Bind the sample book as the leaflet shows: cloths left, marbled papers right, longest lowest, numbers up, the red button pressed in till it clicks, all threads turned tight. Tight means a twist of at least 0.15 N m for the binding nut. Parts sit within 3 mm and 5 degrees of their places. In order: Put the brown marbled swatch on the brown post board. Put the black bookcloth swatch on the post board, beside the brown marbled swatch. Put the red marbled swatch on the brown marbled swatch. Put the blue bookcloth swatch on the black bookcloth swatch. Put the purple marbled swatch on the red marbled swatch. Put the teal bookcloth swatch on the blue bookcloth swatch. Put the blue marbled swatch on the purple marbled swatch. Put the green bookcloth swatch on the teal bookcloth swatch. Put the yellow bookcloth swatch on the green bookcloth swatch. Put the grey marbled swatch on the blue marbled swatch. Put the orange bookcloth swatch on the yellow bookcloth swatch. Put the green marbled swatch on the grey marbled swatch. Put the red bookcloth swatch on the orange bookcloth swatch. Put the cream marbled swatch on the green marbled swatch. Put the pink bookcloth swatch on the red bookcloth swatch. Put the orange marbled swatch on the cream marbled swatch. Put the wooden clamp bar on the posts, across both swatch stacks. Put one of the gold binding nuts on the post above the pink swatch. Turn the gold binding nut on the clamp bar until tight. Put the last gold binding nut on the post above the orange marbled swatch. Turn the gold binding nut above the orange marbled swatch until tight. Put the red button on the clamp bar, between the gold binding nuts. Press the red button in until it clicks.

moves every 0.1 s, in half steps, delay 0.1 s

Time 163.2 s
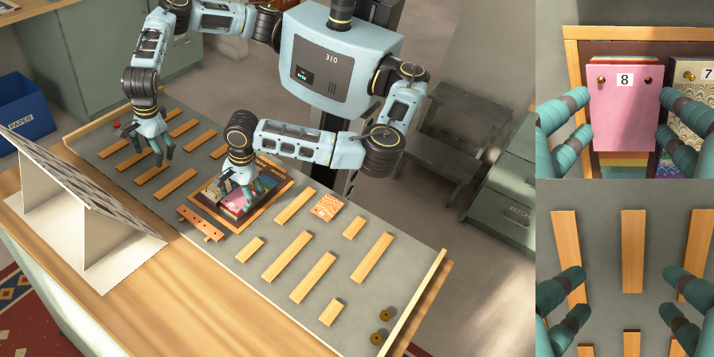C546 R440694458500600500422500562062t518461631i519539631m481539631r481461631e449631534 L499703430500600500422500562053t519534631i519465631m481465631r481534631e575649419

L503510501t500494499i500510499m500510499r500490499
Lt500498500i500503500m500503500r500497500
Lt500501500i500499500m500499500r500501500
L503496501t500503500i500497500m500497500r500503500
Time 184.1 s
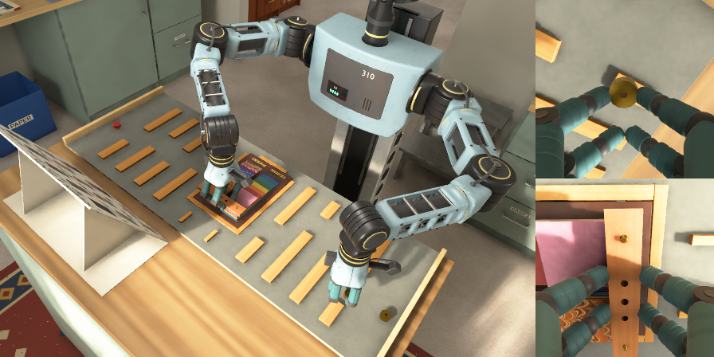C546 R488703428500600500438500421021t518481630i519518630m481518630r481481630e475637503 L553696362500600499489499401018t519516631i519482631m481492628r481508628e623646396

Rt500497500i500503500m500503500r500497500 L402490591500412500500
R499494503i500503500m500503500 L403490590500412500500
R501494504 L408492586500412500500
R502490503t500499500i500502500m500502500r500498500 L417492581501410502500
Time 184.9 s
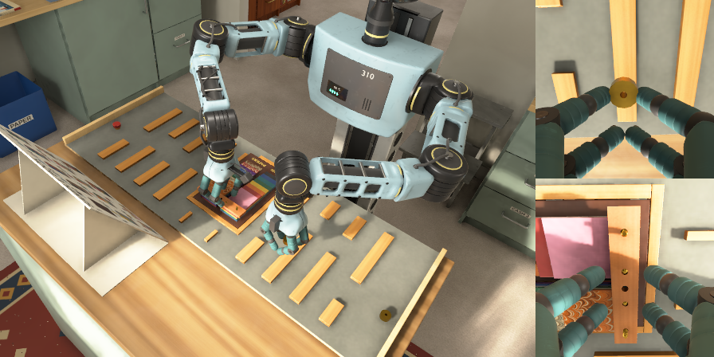C546 R488699429500600500438500422031t518476630i519523631m481523631r481476631e475636504 L524694388501600500579499439018t519516631i519482631m481492628r481508628e600646401

R430458572500534500500t500500501e469480573 L469496532498436501500
R416478586500554500500e466492587 L479496523500460500500e476492511
R407494595502570499500e468500593 L489496512
R406500597502578499500r500500501e472506592 L496498505501494502500
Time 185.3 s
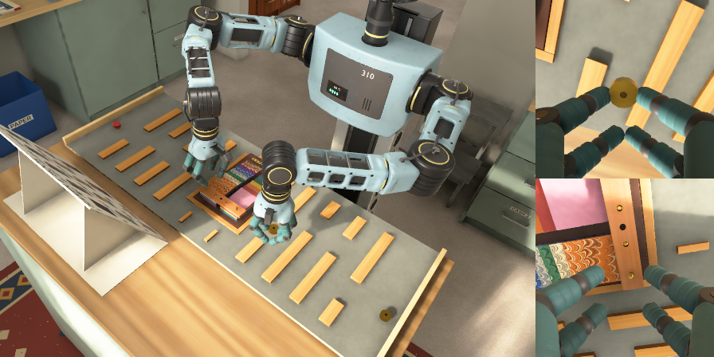C546 R476692440500600499423499436031t518476631i519524631m481524631r481476631e471632515 L518693394501600500595499470018t519516631i519482631m481492628r481508628e594645403

R406502597502580499500e478506591 L501498502
R406502597502582499500
R406502597501582502500
R406502597501580502500
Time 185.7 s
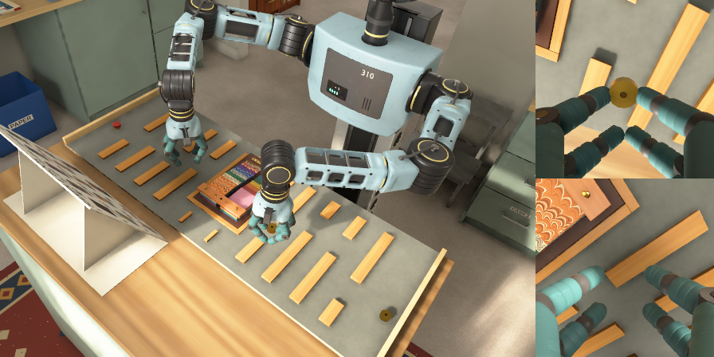C546 R461693457501600499403501477031t518476631i519524631m481524631r481476631e467633532 L518693394500600500596500471018t519516631i519482631m481492628r481508628e594644404

R406502597503580501500
R408502596503580501500
R412502591503580501500
R417506585501580502500e506508549
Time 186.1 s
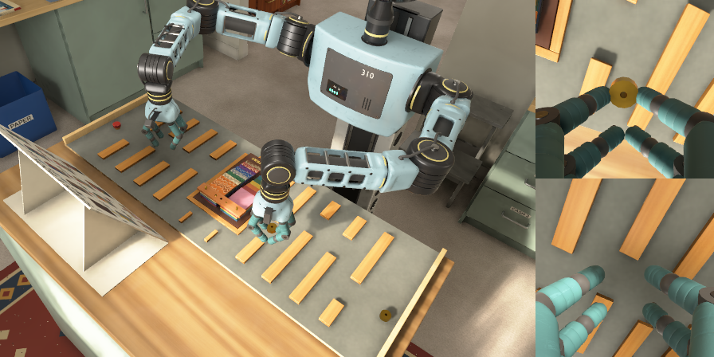C546 R445693473501600499403501524031t518476631i519524631m481524631r481476631e466636546 L518693394500600500596500471018t519516631i519482631m481492628r481508628e594644404

R428514576501580502500
R439524564501580502500
R454530550501578502500
R463530539501576502500
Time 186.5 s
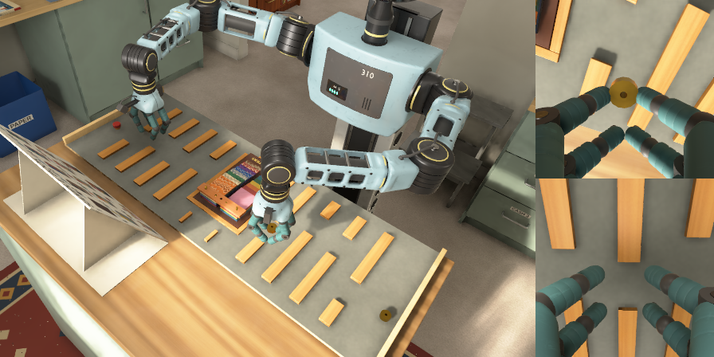C546 R432696485500600499424501565031t518476631i519524631m481524631r481476631e467638554 L518693394500600500596500471018t519516631i519482631m481492628r481508628e594644404

R474524526500566500500
R484516520500552500500
R493508512500532500500
hold
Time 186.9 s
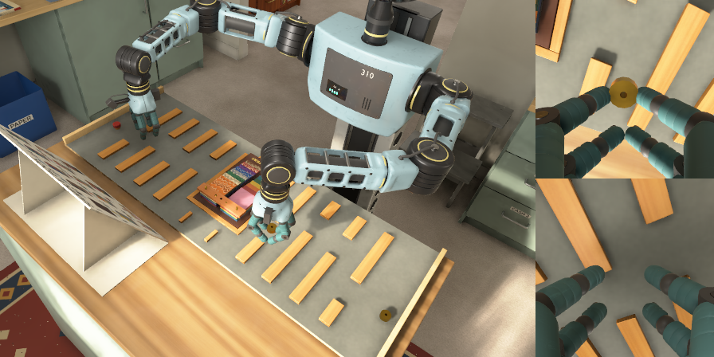C546 R428700490501600499452501588031t518476631i519524631m481524631r481476631e468640556 L518693394500600500596500471018t519516631i519482631m481492628r481508628e594644404

hold
hold
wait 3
R505498497 L506500498
R507496496
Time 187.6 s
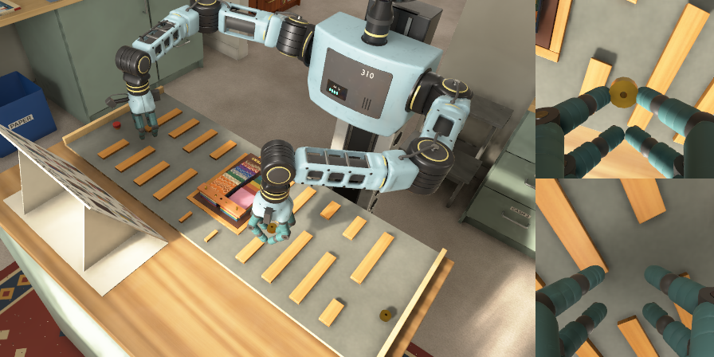C546 R428701490500600499456501590031t518476631i519524631m481524631r481476631e468640556 L518693394500600500596500471018t519516631i519482631m481492628r481508628e594644404

hold
hold
hold
hold
B500495500
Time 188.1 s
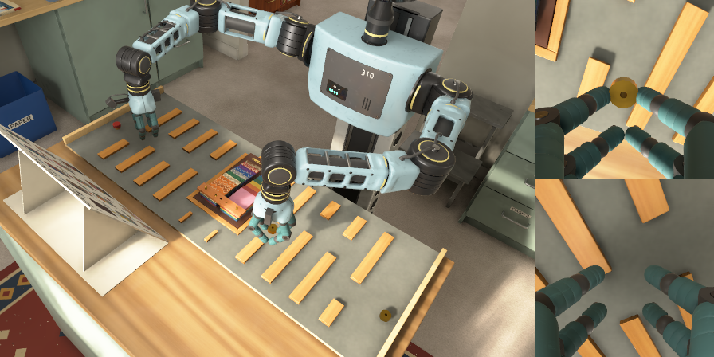C546 R428701490500600499456501590031t518476631i519524631m481524631r481476631e468640556 L518693394500600500596500471018t519516631i519482631m481492628r481508628e595644403

B500483500
B500468500
B500457500
B501451500
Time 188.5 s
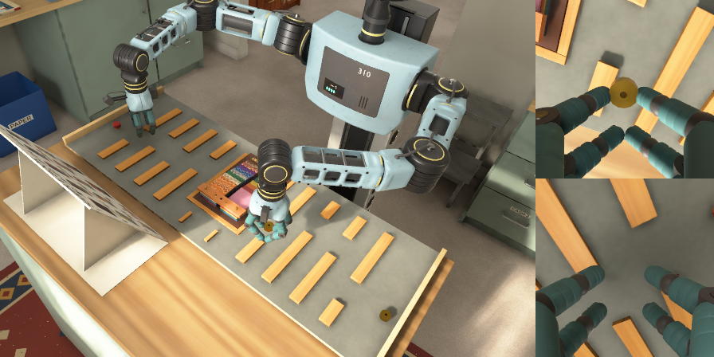C546 R424700493500600500456500590031t518476631i519524631m481524631r481476631e463640560 L515694397499600501596501471018t519516631i519482631m481492628r481508628e590644407

B501452500
B500460501
B500473501
B500487500
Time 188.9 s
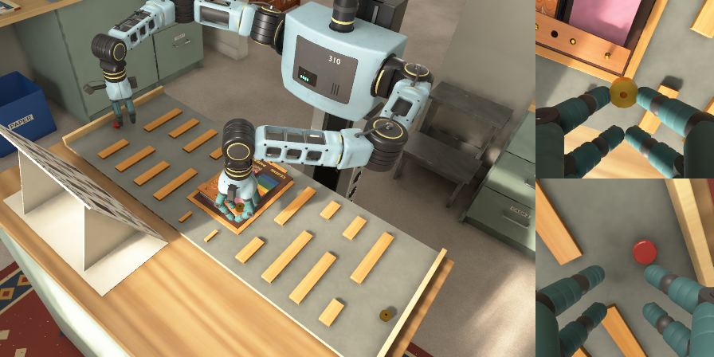C546 R407701506501600499456501590031t518476631i519524631m481524631r481476631e448640571 L497693410500600500596499471018t519516631i519482631m481492628r481508628e575644419

R509494496
hold
hold
hold
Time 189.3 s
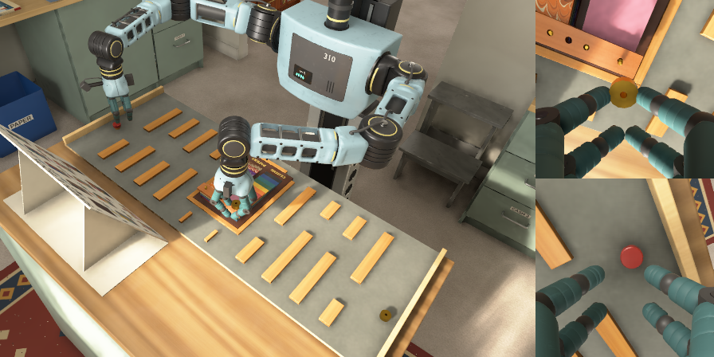C546 R406700507500600500456500590031t518476631i519524631m481524631r481476631e445640573 L496694411500600500596500471018t519516631i519482631m481492628r481508628e573644421

hold
hold
hold
hold
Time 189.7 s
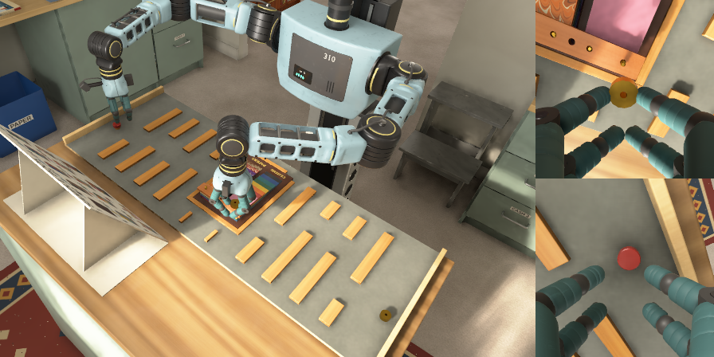C546 R405701508500600499456501590031t518476631i519524631m481524631r481476631e445640574 L496693412500600500596500471018t519516631i519482631m481492628r481508628e572644421

hold
hold
R501510504 L501510502
R499520506 L501520502
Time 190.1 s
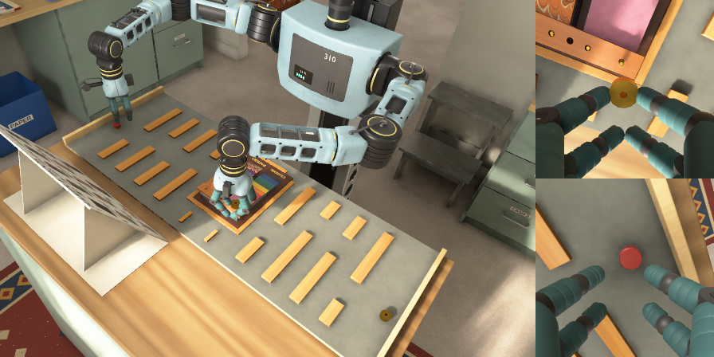C546 R405701507500600499456501590031t518476631i519524631m481524631r481476631e445640574 L496693411500600500596500471018t519516631i519482631m481492628r481508628e572644421

R497534507501500502500 L501526504
R499540506 L499522506
R502538503
R504528502t500506500i500495501m500495501r500506500 L501506502
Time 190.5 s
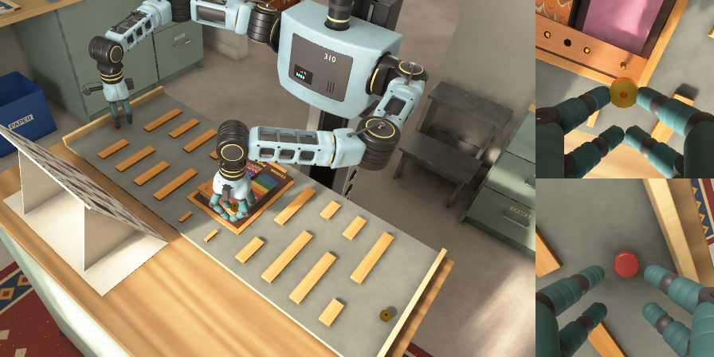C546 R405706508500600500456500590031t518476631i519524631m481524631r481476631e445641573 L495697412500600500596500471018t519516631i519482631m481492628r481508628e572646421

R504516502i500491501m500491501
R503506501t500506499i500496500m500496500r500506499
Rt500505500i500494500m500494500r500506500
Rt500504499i500494498m500495498r500506498
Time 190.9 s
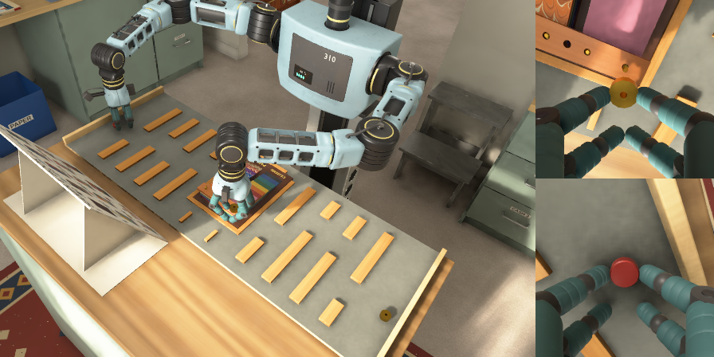C546 R405710508500600500456500590021t518481631i519519632m481518631r481481631e445642573 L495698412500600500596500471018t519516631i519482631m481492628r481508628e572646421

Rt500507497i500487495m500489496r500510496
Rt500511496i500482493m500486494r500514494
Ri500483493r500511495
R503496501t500512496i500482493m500493497r500508497
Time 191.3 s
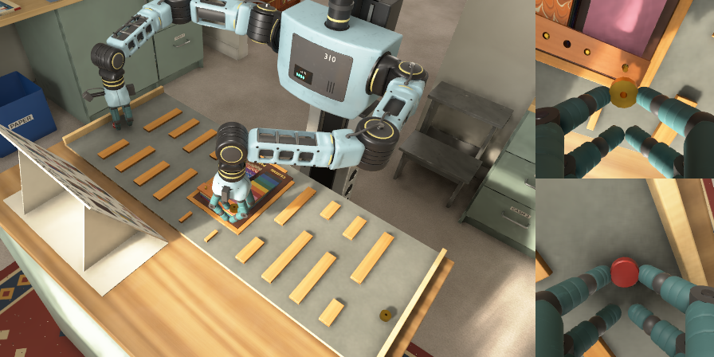C546 R405710508500600500456500590019t518483631i519518631m481508628r481491628e445642573 L495698412500600500596500471018t519516631i519482631m481492628r481508628e571646421

R503482501t500511496r500505498
R503466501
R503450501
R503444501
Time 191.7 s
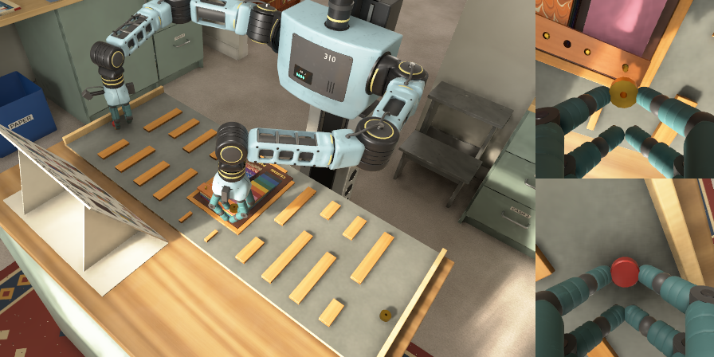C546 R405708508500600500456500590018t518483631i519518631m481506627r481494627e445642574 L495698412500600500596500471018t519516631i519482631m481492628r481508628e572646421

R503444501
R503452501
R503468501
hold
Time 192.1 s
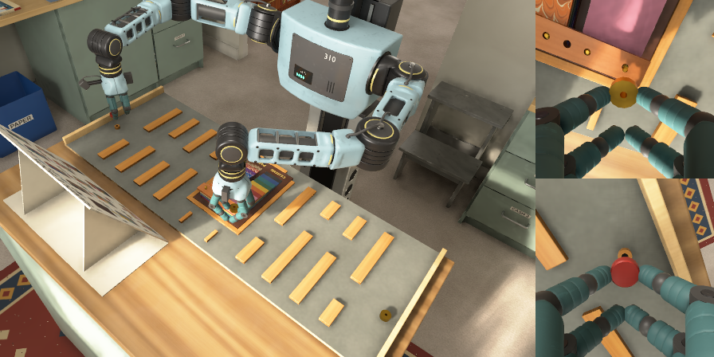C546 R405699508500600500456500590018t518483631i519518631m481506627r481494627e445640574 L495698412500600500596500471018t519516631i519482631m481492628r481508628e572646421

hold
hold
hold
L508498512
L511498524
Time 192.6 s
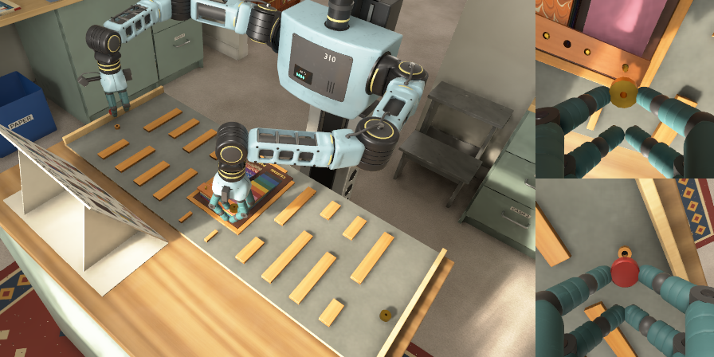C546 R404697508500600500456500590018t518483631i519518631m481506627r481494627e445640574 L495698412500600500596500471018t519516631i519482631m481492628r481508628e571646421

L512498526
L510498519
L507500510
L503502505
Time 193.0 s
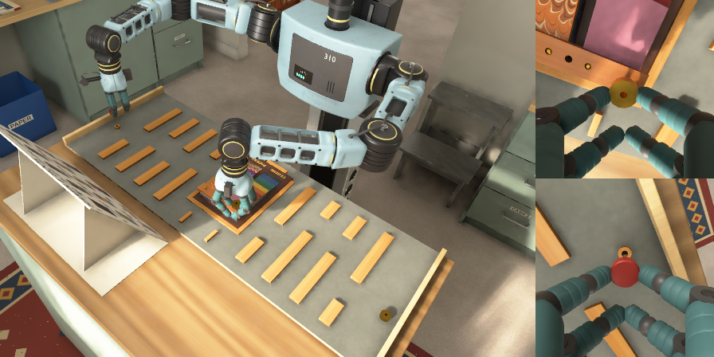C546 R405697508500600500456500590018t518483631i519518631m481506627r481494627e445640574 L496698415500600500596500471018t519516631i519482631m481492628r481508628e573646421

L504506502
L504508502
L503510501
L503510501
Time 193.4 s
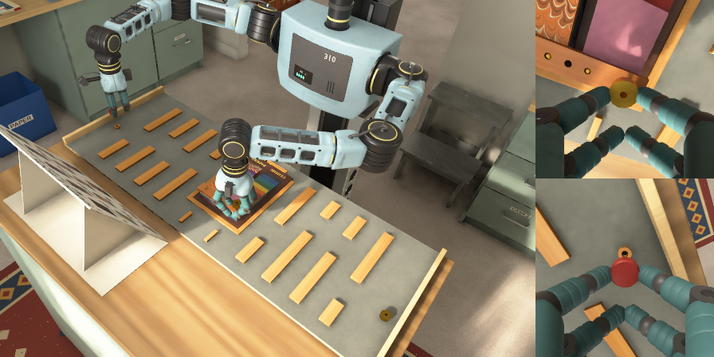C546 R404697508500600500456500590018t518483631i519518631m481506627r481494627e445640574 L497699416500600500596500471018t519516631i519482631m481492628r481508628e573647421

L503508501
hold
hold
Lt500495498i500512495
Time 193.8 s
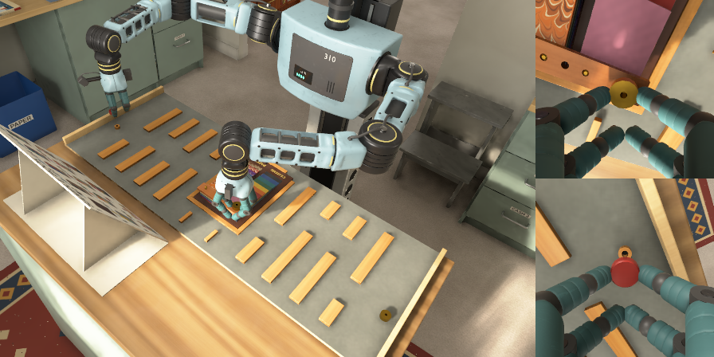C546 R405697508500600500456500590018t518483631i519518631m481506627r481494627e445640574 L496700416500600500596500471018t519516631i519482631m481492628r481508628e573647421

hold
hold
L495498503500546500500t500492498i500513495m500502499r500498499
L488498508500592500500t500491497i500514494m500504498r500496498
L483498514500628500500i500515494m500504498r500496498
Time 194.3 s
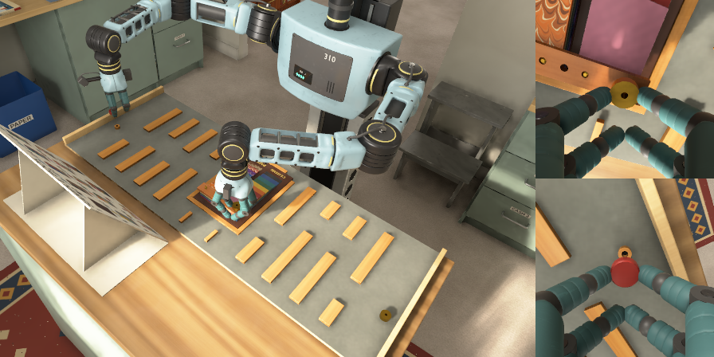C546 R405697508500600500456500590018t518483631i519518631m481506627r481494627e445640574 L496701416500600500592500460017t519516631i519483631m481493628r481508628e573647421

L483498518500640500500m500503499r500497499
L488498522500644500500i500514494
L493498526500644500500
L499498527500644500500
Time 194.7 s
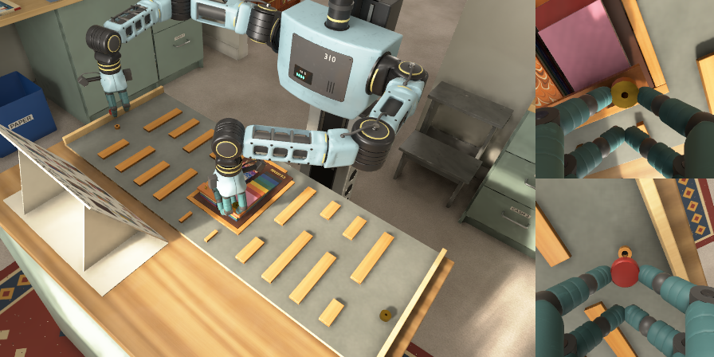C546 R405697508500600500456500590018t518483631i519518631m481506627r481494627e445640574 L493701419501600500535500406017t519516631i519483631m481493627r481507628e570647422

L503498527501644502500t500492497i500513495m500502499r500498499
L510498527501644502500
L514498525501644502500
L520498523500644500500
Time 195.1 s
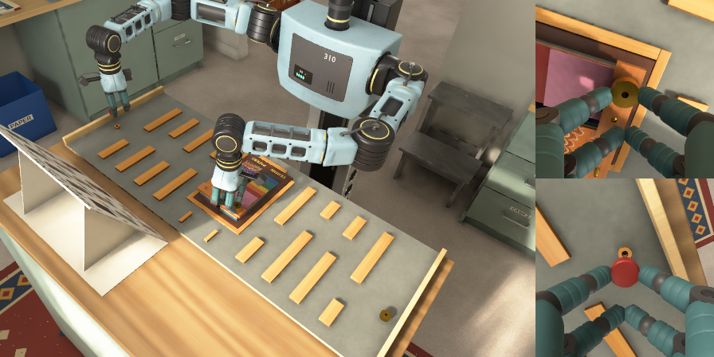C546 R405697508500600500456500590018t518483631i519518631m481506627r481494627e445640574 L493701423500600500454500411017t519517631i519483631m481493628r481507628e570647422

L524498518500644500500t500490497i500514495m500503499r500497499
L526498514500644500500
L529498507500642500500m500504499r500496499
L530498502500642500500m500503499r500497499
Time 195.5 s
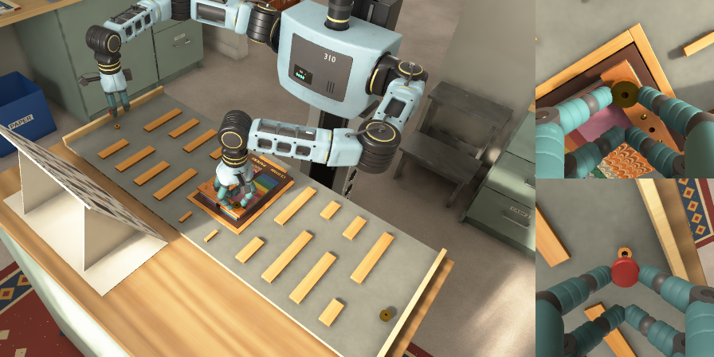C546 R404697508500600500456500590018t518483631i519518631m481506627r481494627e445640574 L496701426500600500403500475017t519516631i519483631m481494628r481507628e573647421

L529498497500644500500
L528498491500644500500t500492497i500513495m500501499r500499499
L526498488500644500500i500512496
L522498483500644500500t499493498i500511496m500500499r500500499
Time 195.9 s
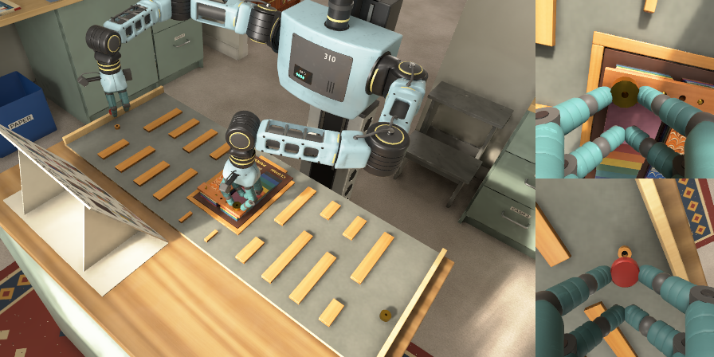C546 R404697508500600500456500590018t518483631i519518631m481506627r481494627e445640574 L501701425500600500416500554017t519517631i519483631m481493628r481507628e577647419

L519498478500644500500t499492498m500501500r500499500
L513500477500644500500t499491497i500513495m500502499r500498499
L510500475500644500500m500503499r500497499
L502500475500644500500t500491497m500502499r500498499
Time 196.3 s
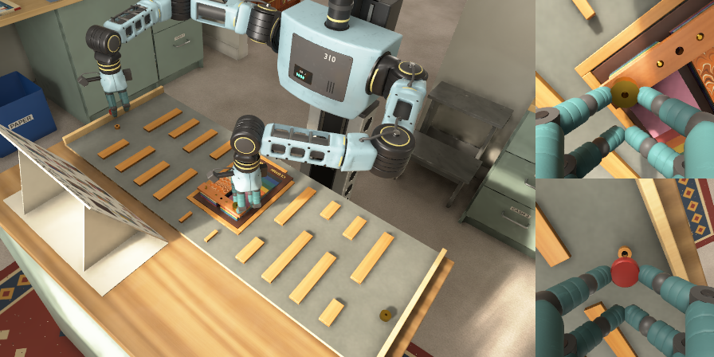C546 R404697508500600500456500590018t518483631i519518631m481506627r481494627e445640574 L503701422500600500484500599017t518516632i519483631m481493628r481507628e580647418

L498498475500644500500t500492497
L492498477498644501500m500501500r500499500
L489498479498644501500i500512496
L485500484498644501500i500512495
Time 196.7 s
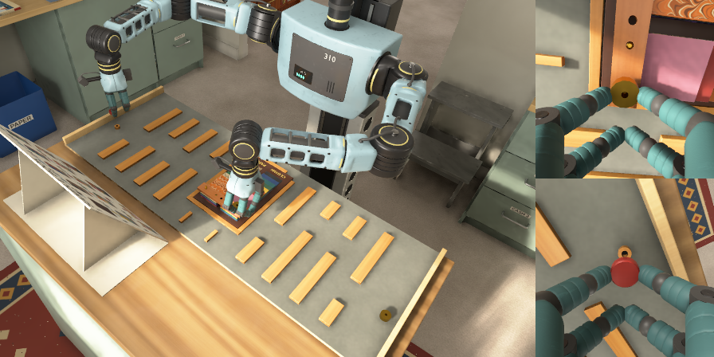C546 R404697508500600500456500590018t518483631i519518631m481506627r481494627e445640574 L502701418500600500562500578017t519516631i519483631m481493628r481507628e579647418

L482500490500636500500i500513495m500502499r500498499
L487498494500598500500
hold
L500498500t500491497m500502499r500498499
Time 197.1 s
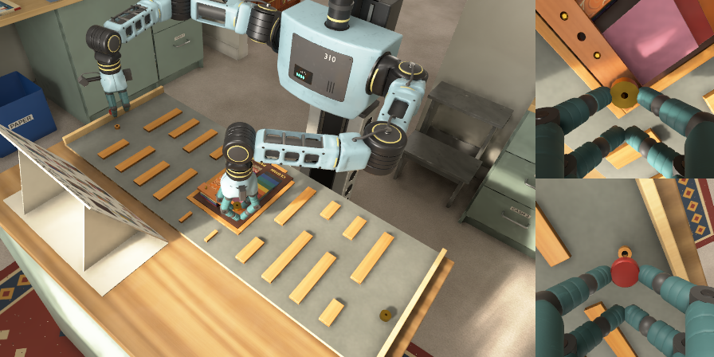C546 R404697508500600500456500590018t518483631i519518631m481506627r481494627e445640574 L499701416501600500598499519017t519516631i519483631m481493628r481507628e576647419

Li500514495m500503499r500497499
hold
hold
L504496502500492500500t500496499i500507498m500501500r500499500
L507494503500478500500t500499500i500499500m500499500r500501500
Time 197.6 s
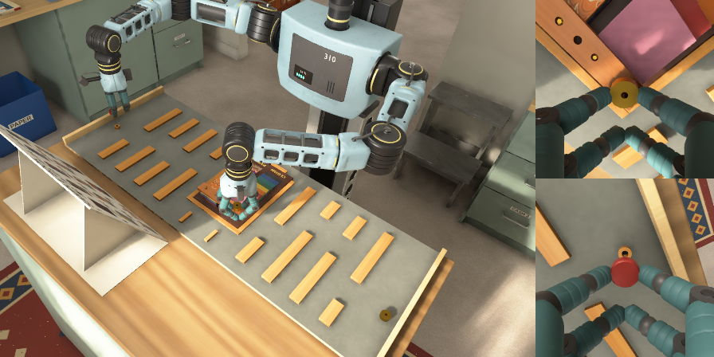C546 R405697508500600500456500590018t518483631i519518631m481506627r481494627e445640574 L499701416500600500599500516017t519516631i519483631m481493628r481507628e575647420

L512494504500440500500t500502500i500498500m500498500r500502500
L519496507498402501500t500504500i500496500m500496500r500504500
L522498512498372501500t500505499i500495499m500491501r500509501
L521500517500362500500t500505499i500495500m500490502r500510502
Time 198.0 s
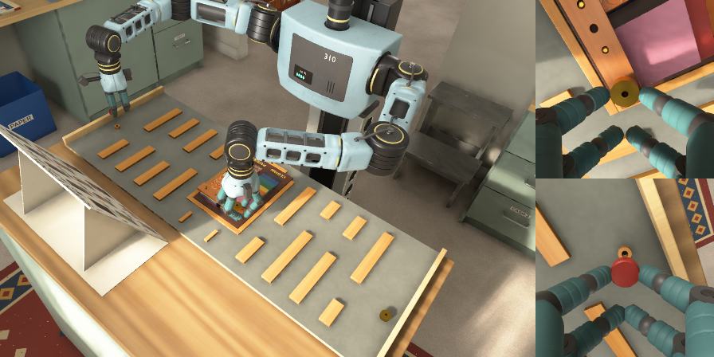C546 R404697508500600500456500590018t518483631i519518631m481506627r481494627e445640574 L500700416500600500586500550024t519520632i519479631m481491628r481510628e577647419

L516500521501358502500t500502500i500499500m500491502r500509502e511496495
L513500523501356502500m500493502r500506502
L508498523500356500500t500499500r500504501
L504498524500356500500i500501500m500497501
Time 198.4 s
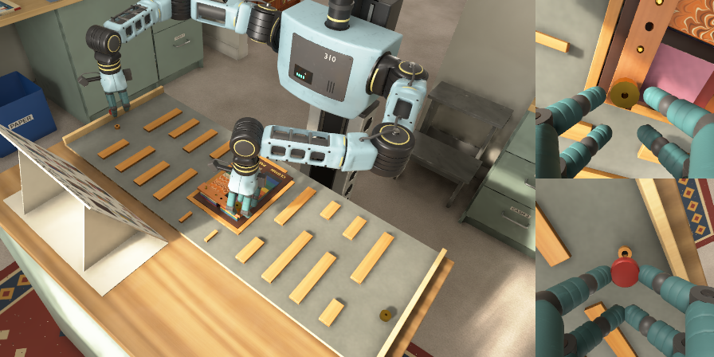C546 R404697508500600500456500590018t518483631i519518631m481506627r481494627e445640574 L503700420500600500522500598029t519523631i519477631m481480630r481520630e579647418

L499498524500356500500
L494500523500356500500
L489500519500356500500
L485500517500358500500
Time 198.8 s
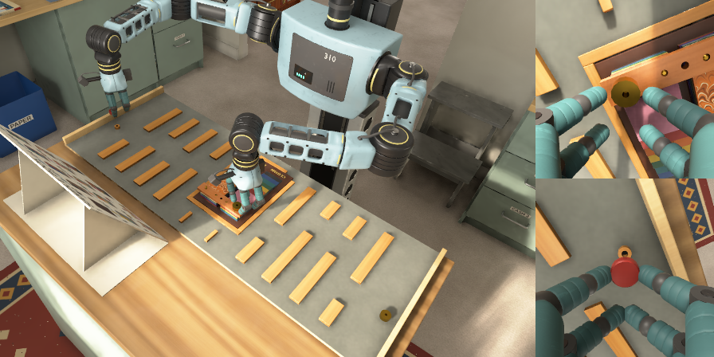C546 R405697508500600500456500590018t518483631i519518631m481506627r481494627e445640574 L502700424500600500442500582028t519522631i519478631m481479631r481521631e579647418

L482498512500358500500
L479498509500356500500
L479498504500356500500
L478500500498356501500
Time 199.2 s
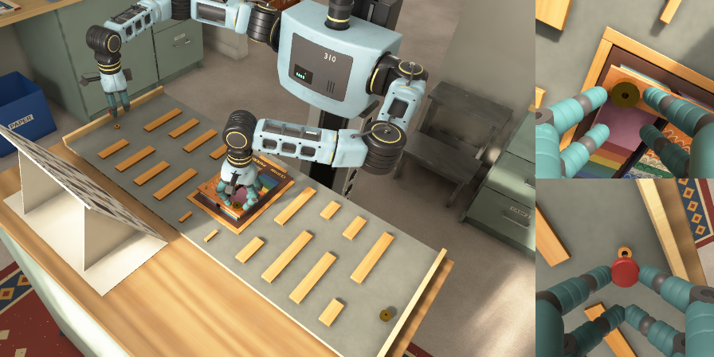C546 R405697508500600500456500590018t518483631i519518631m481506627r481494627e445640574 L498700425501600500401501513028t519522631i519478631m481478631r481521631e575647420

L480500494498358501500
L482500490498358501500
L486498485500356500500
L490498481500356500500
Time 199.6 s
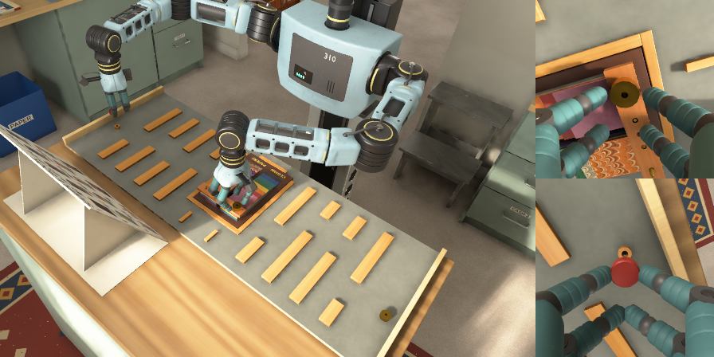C546 R404697508500600500456500590018t518483631i519518631m481506627r481494627e445640574 L495700425501600500424500435028t519522631i519478631m481478631r481521631e572647421

L493498478498356501500
L497500478498358501500
L502500477498358501500
L506500477500358500500
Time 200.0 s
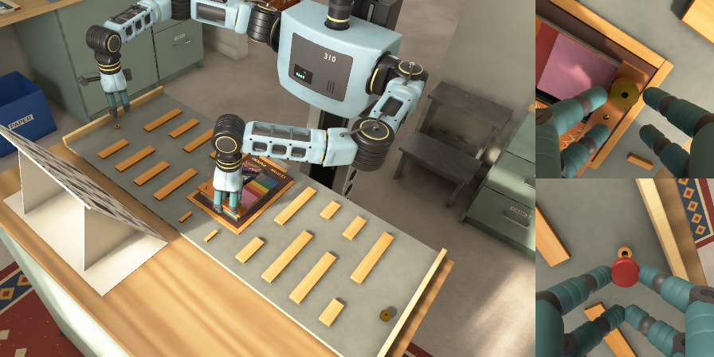C546 R404697508500600500456500590018t518483631i519518631m481506627r481494627e445640574 L493700421500600500496500400028t519522631i519478631m481478631r481521631e570647422

L512498478500356500500
L517498479500356500500e513494494
L521500484498356501500
L524504489498364501500
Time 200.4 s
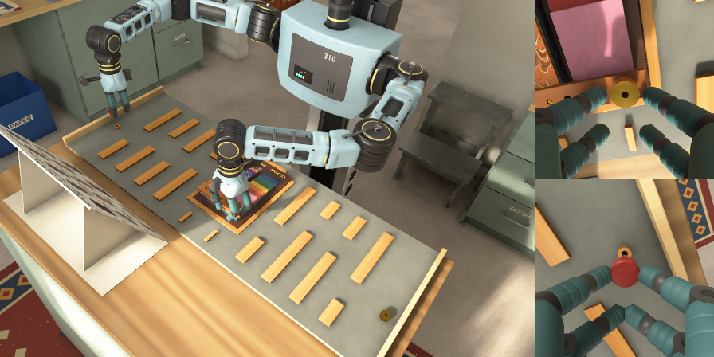C546 R404697508500600500456500590018t518483631i519518631m481506627r481494627e445640574 L494700417500600500572500430028t519522631i519478631m481478631r481521631e571648422

L518504495500404500500
L513502498500448500500
L506500501
hold
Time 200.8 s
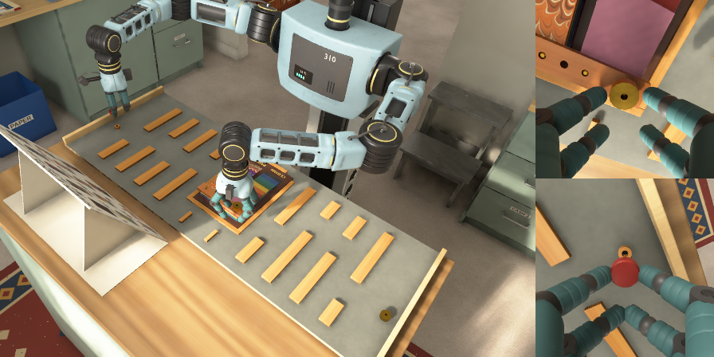C546 R405697508500600500456500590018t518483631i519518631m481506627r481494627e445640574 L497701416500600500597500476028t519522631i519478631m481478631r481521631e573647421

hold
hold
L503498501501506502500t500495500i500505500m500505500r500496500
L501498502501512502500
L501498502501516502500t500495500m500505500
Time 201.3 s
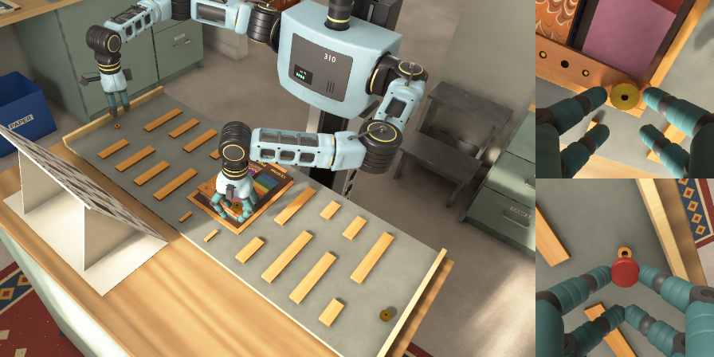C546 R405697508500600500456500590018t518483631i519518631m481506627r481494627e445640574 L497701416500600500597500476026t519521631i519479631m481479631r481521631e573647421

L501498502500518500500t500501500i500499500m500504500r500496500
L498498501500520500500t500498499i500503499m500502499r500499500
L498498501500528500500t500494498i500510497m500507497r500493498
L492498505500564500500t500490497i500516495m500513495r500488496
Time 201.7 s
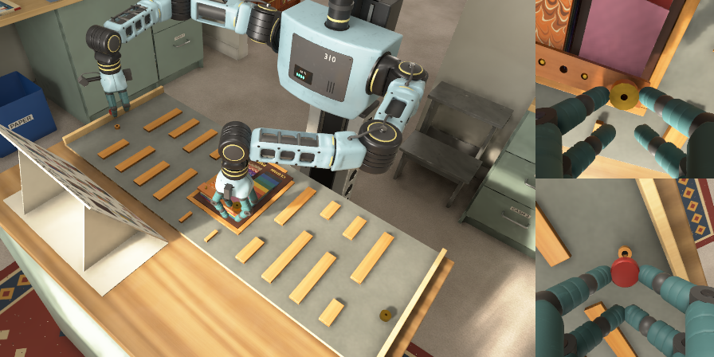C546 R405697508500600500456500590018t518483631i519518631m481506627r481494627e445640574 L496701416500600500594500466022t519519631i519480631m481485631r481516631e573647421

L488498510500604500500t500489496i500517493m500513494r500487494
L487498516500636500500t500489496i500517494m500510496r500490496
L487500520500648500500
L492498524498652501500
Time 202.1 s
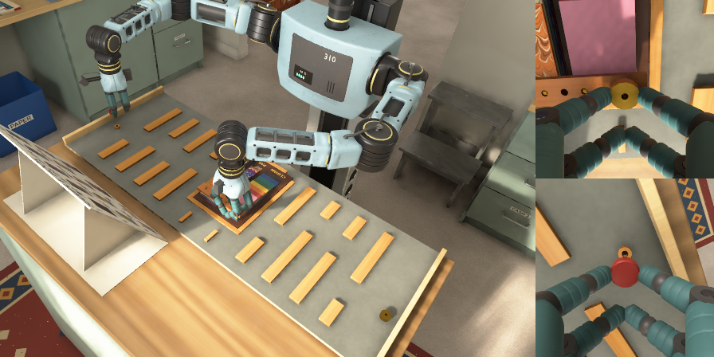C546 R405697508500600500456500590018t518483631i519518631m481506627r481494627e445640574 L494701418500600500567500426017t519516630i519483631m481494627r481507627e571647422

Rt500510497i500481492 L498498525499652503500
L503498527501652502500
L509500525500652500500
L514500525500652500500
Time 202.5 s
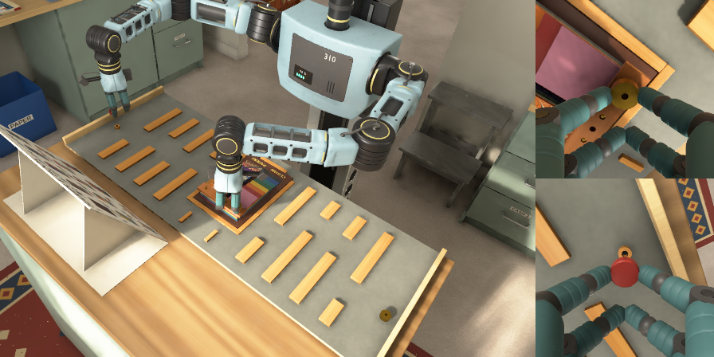C546 R405697508500600500456500590018t518483631i519517631m481506627r481494627e445640574 L493701421500600500485500401017t519516630i519483631m481495627r481507627e570647422

L519500521500652500500
L524500518500652500500
L528500513500652500500
L529500507500652500500
